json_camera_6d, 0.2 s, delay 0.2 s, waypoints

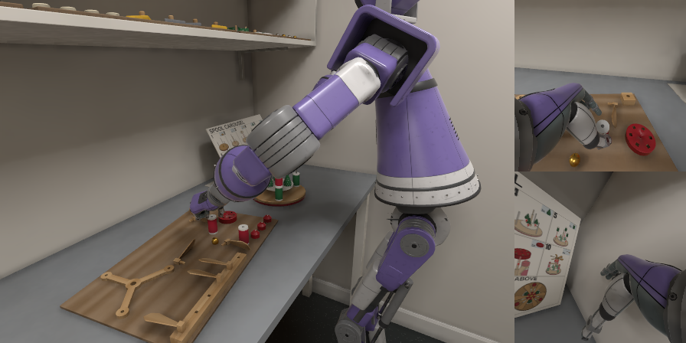R 198 -168 1455, -1 72 69, -13 -69 71, 96, tips 15 -12 123, 21 106 124, 4 106 125, -13 107 122. L -144 131 931, 12 59 79, 99 2 -16, 27, tips 15 -18 125, 15 -76 126, 6 -43 74, -10 -41 66. Base. Camera 501, -4 -94 -33
{"right": {"position": [0.198, -0.168, 1.455], "rotation": [-0.991, 0.083, -0.104, -0.132, -0.688, 0.713], "gripper": 0.096, "thumb": [0.015, -0.012, 0.123], "index": [0.021, 0.106, 0.124], "middle": [0.004, 0.106, 0.125], "ring": [-0.013, 0.107, 0.122]}, "left": {"position": [-0.144, 0.131, 0.931], "rotation": [0.111, -0.804, 0.584, 0.986, 0.016, -0.165], "gripper": 0.027, "thumb": [0.015, -0.018, 0.125], "index": [0.015, -0.076, 0.126], "middle": [0.006, -0.043, 0.074], "ring": [-0.010, -0.041, 0.066]}, "base": [0.000, 0.000, 0.000]}

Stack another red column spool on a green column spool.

{"right": {"position": [0.198, -0.168, 1.454], "rotation": [-0.991, 0.084, -0.103, -0.133, -0.688, 0.713], "gripper": 0.096, "thumb": [0.015, -0.012, 0.123], "index": [0.021, 0.106, 0.124], "middle": [0.004, 0.106, 0.125], "ring": [-0.013, 0.107, 0.122]}, "left": {"position": [-0.142, 0.159, 0.940], "rotation": [0.111, -0.804, 0.584, 0.986, 0.017, -0.164], "gripper": 0.027, "thumb": [0.015, -0.018, 0.125], "index": [0.015, -0.076, 0.126], "middle": [0.006, -0.043, 0.074], "ring": [-0.010, -0.041, 0.065]}, "base": [0.000, 0.000, -0.001]}
